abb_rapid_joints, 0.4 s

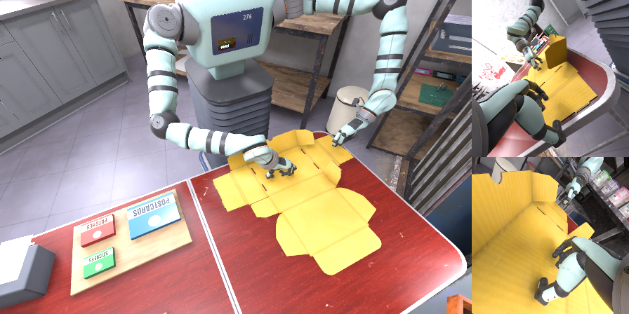R joints 51 30 -50 84 83 -65 -12, 504 -25 1, 1 0 -100, 25 97 0, 29, tips 12 11 91, 13 68 91, 5 37 63. L joints 95 61 -133 86 9 39 39, 487 247 19, 2 -12 -99, -14 98 -12, 28, tips 12 -11 91, 13 -68 91, 5 -37 63. Torso joints 186. Base. Camera 875 -333 636, -62 24 -75, 41 91 -5
T_ROB_R: MoveAbsJ [51.1,30.0,-49.5,83.9,83.4,-65.0,-11.9], vmax, fine, tool0;
T_ROB_R: g_MoveTo 29.0;
T_ROB_R: Set_thumb [12.3,10.6,90.7];
T_ROB_R: Set_index [12.9,67.7,91.3];
T_ROB_R: Set_middle [5.1,36.7,62.7];
T_ROB_L: MoveAbsJ [94.9,61.2,-133.4,85.6,8.9,38.7,38.9], vmax, fine, tool0;
T_ROB_L: g_MoveTo 28.4;
T_ROB_L: Set_thumb [12.4,-11.4,90.6];
T_ROB_L: Set_index [13.0,-68.1,91.3];
T_ROB_L: Set_middle [5.1,-36.6,62.7];
Set_torso [185.7];
Set_base [0.0,0.0,0.0];

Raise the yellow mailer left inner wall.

T_ROB_R: MoveAbsJ [50.7,29.2,-49.7,82.1,83.5,-64.3,-13.8], vmax, fine, tool0;
T_ROB_R: g_MoveTo 32.4;
T_ROB_R: Set_thumb [9.4,9.6,90.8];
T_ROB_R: Set_index [12.9,72.0,93.3];
T_ROB_R: Set_middle [5.1,36.7,62.8];
T_ROB_L: MoveAbsJ [95.1,61.2,-133.3,85.7,8.8,38.4,39.3], vmax, fine, tool0;
T_ROB_L: Set_thumb [13.3,-11.3,90.8];
T_ROB_L: Set_index [12.6,-67.9,91.5];
T_ROB_L: Set_middle [5.1,-36.6,62.8];
Set_torso [184.5];
